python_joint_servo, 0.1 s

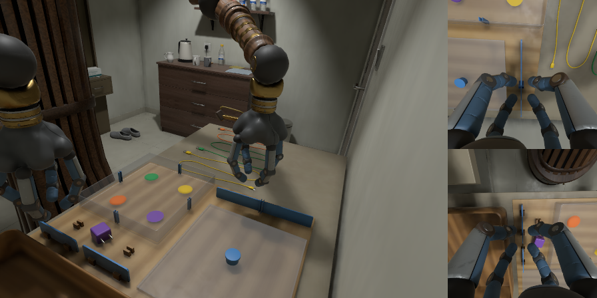R joints 107 31 -113 120 30 -105 -27, 452 -356 117, 0 0 -100, 72 70 0, 40, tips 0 -30 179, 29 0 179, 0 29 179, -29 0 179. L joints 8 65 -93 54 71 -73 7, 779 -14 118, 0 0 -100, -75 66 0, 40, tips 0 30 179, 30 0 179, 0 -30 179, -29 0 179. Torso joints 543. Base. Camera 950 -591 483, -37 81 -45, 89 44 7
right.servo_j([1.871, 0.541, -1.973, 2.103, 0.516, -1.831, -0.465])
right.gripper.move(0.040)
right.move_thumb(0.000, -0.030, 0.179)
right.move_index(0.029, 0.000, 0.179)
right.move_middle(0.000, 0.029, 0.179)
right.move_ring(-0.029, 0.000, 0.179)
left.servo_j([0.144, 1.143, -1.621, 0.939, 1.246, -1.279, 0.127])
left.gripper.move(0.040)
left.move_thumb(0.000, 0.030, 0.179)
left.move_index(0.030, 0.000, 0.179)
left.move_middle(0.000, -0.030, 0.179)
left.move_ring(-0.029, 0.000, 0.179)
torso.move(0.543)
base.move(0.000, 0.000, 0.000)

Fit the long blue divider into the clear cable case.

right.servo_j([1.866, 0.539, -1.961, 2.117, 0.519, -1.850, -0.463])
right.move_index(0.030, 0.000, 0.179)
right.move_middle(0.000, 0.030, 0.179)
right.move_ring(-0.030, 0.000, 0.179)
left.servo_j([0.151, 1.150, -1.621, 0.957, 1.246, -1.289, 0.135])
left.move_ring(-0.030, 0.000, 0.179)
torso.move(0.518)
